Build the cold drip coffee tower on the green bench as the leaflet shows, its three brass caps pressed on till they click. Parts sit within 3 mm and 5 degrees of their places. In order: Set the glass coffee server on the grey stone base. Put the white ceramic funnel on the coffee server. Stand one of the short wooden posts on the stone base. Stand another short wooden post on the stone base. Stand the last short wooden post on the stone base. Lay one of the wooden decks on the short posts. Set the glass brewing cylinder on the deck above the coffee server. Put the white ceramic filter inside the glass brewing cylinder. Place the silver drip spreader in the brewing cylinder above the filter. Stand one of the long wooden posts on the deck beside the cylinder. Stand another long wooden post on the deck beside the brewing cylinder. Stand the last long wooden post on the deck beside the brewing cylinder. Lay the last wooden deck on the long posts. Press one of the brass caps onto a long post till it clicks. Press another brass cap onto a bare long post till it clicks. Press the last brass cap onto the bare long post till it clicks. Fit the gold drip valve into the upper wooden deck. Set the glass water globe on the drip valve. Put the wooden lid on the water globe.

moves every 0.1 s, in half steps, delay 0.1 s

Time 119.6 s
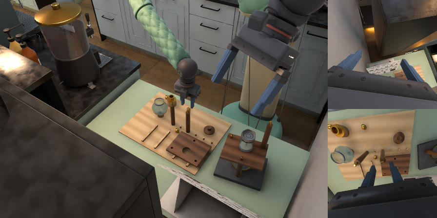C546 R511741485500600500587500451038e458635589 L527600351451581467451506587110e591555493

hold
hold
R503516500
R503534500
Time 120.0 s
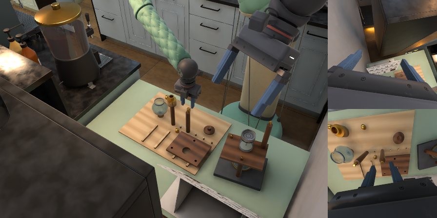C546 R512741485500600500587500451038e458636588 L527600351451581467451506587110e591555494

R503544500
R501544502
R502544503
R503542500
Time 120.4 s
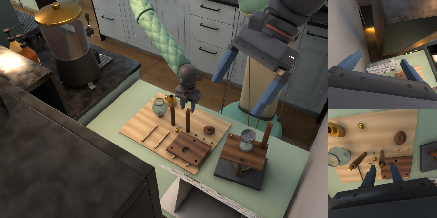C546 R511751485500600500587500451038e459642587 L527600351451581467451506587110e591555493

R503534500
R504526502
R503510500
hold
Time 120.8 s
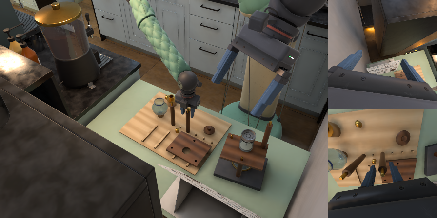C546 R511758486500600500587500451038e460645586 L527600351451581467451506587110e591555494

hold
R503498500500500500462
hold
hold
